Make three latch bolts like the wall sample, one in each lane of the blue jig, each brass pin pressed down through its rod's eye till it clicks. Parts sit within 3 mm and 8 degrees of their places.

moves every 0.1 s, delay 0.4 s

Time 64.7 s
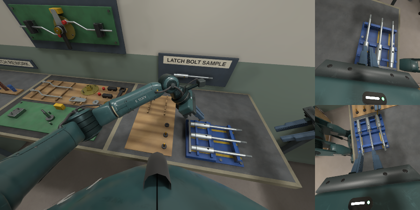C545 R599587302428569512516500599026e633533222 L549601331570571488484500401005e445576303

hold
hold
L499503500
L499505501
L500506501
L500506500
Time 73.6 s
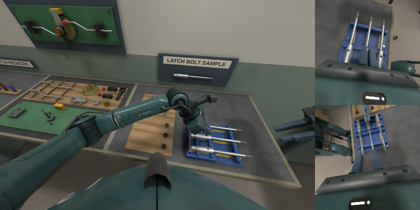C545 R599588302428569512516500599026e633533222 L553605316569572489484500401005e445580301

hold
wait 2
L500503500
L500507500
L500508500
L501507500
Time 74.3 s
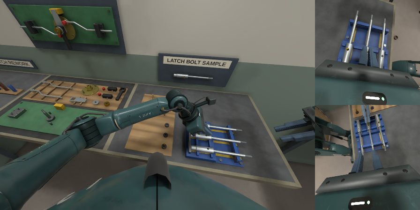C545 R599588302428569512516500599026e633533222 L553607316569572489484500401005e444581300

hold
hold
hold
hold
L500501500500500500515
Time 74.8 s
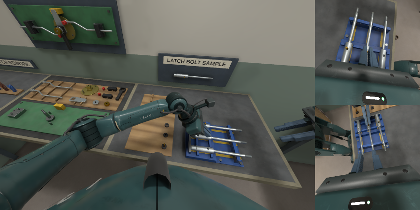C545 R599587302428569512516500599026e633533222 L553610316569572489484500401004e445582299

hold
hold
L500500500
L499497500
L499491500
L491485499e493498502
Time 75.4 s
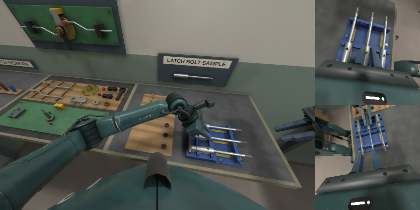C545 R599588302428569512516500599026e633533222 L553611316569572489484500401020e444582299

L477483496500500501500e480499501
L464488495
L456495494
L452501492500500501500
L452503492
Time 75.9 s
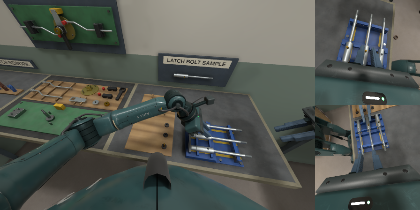C545 R598587302428569512516500599026e633533222 L550606315569572489484500401019e443581300

L453504492
L453506493
L459507494
L465509494
L475508496
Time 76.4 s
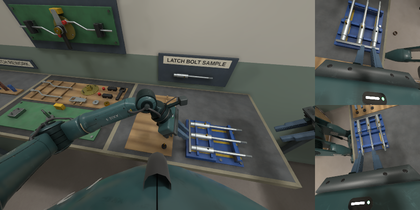C545 R599587302428569512516500599026e633533222 L525604312568573490485500401019e421582296

L484506497
L492503499
L497502500500500501500
hold
hold
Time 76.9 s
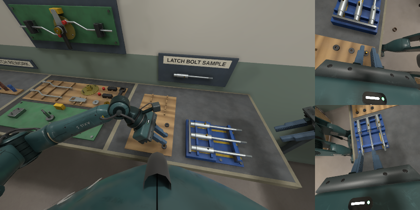C545 R599587302428569512516500599026e633533222 L507608309568573490485500401019e402581286

hold
L504505499
L507510498
L507514498
L505515500
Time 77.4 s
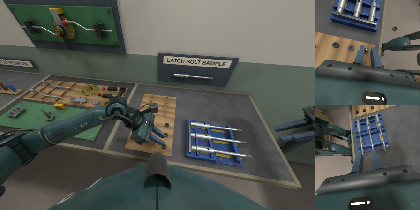C545 R599587302428569512516500599026e633533222 L505609309567573490485500401019e401581285

L503511500
L501505500
L500502500
hold
hold
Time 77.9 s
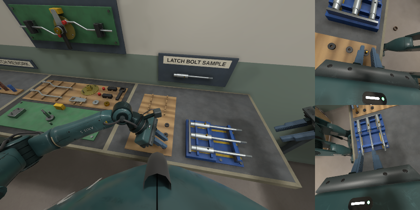C545 R599587302428569512516500599026e633533222 L508615308567574490484500401019e403584284

L500500500500500500480
hold
hold
hold
hold
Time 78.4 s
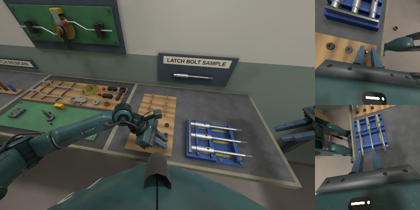C545 R599587302428569512516500599026e633533222 L508616308567574490484500401019e403584284

hold
L500498500
L500493500
L500485500
L504474499
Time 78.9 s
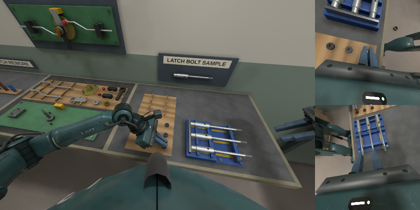C545 R599587302428569512516500599026e633533222 L508616308567574490484500401004e403584284

L511466498
L526472496
L541483494
L549494493
L549499493
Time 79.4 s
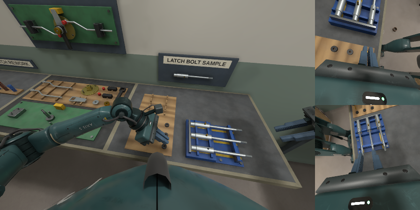C545 R599587302428569512516500599026e633533222 L510605308567574490485500401004e405581288

L549499492
L547500492
L540502494
L532504495
L520506497
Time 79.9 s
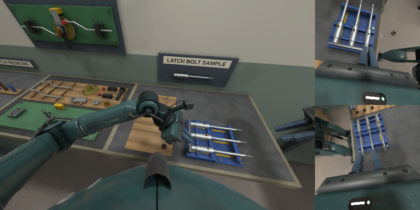C545 R599587302428569512516500599026e633533222 L535601304567573489484500401005e428582298

L510507498
L503505499
L501502500
hold
hold
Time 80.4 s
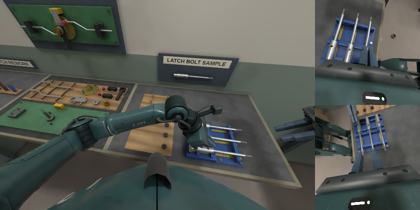C545 R598587302428569512516500599026e633533222 L550603302567573489484500401005e441582299

L500502500
L500505501
L500506501
L500505500
L500505500
L500505500
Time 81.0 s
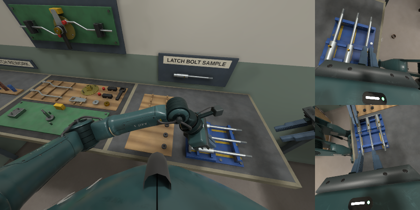C545 R599587302428569512516500599026e633533222 L551604302567573489484500401005e442583299

hold
hold
hold
hold
hold
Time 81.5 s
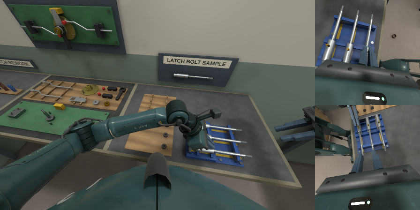C545 R599587302428569512516500599026e633533222 L551607302567573489484500401005e442584298

L500503500
L500506500
L500507500
L500506500
hold
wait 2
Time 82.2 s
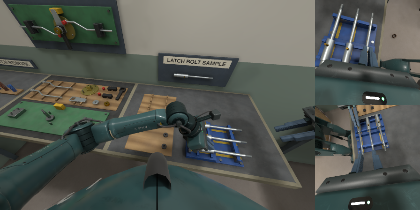C545 R599587302428569512516500599026e633533222 L551609302567573489484500401005e441585297

L500500500500500500515
hold
hold
hold
hold
hold
